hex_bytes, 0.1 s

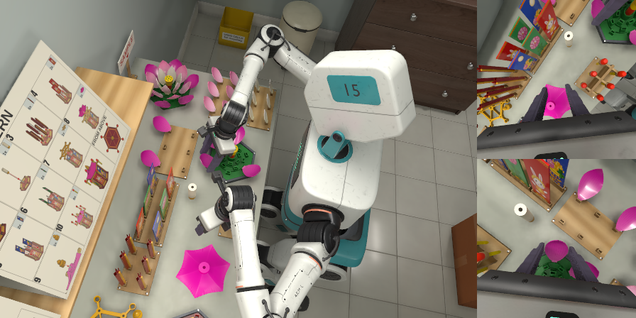R 42 1210 661, -24 97 -9, -34 0 94, 63. L 47 1118 392, -24 97 7, 81 16 57, 46. Base. Camera 1265, 11 87 48, 99 -12 0

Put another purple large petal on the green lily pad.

8008008008008008006D8800800800800800800A38800800800
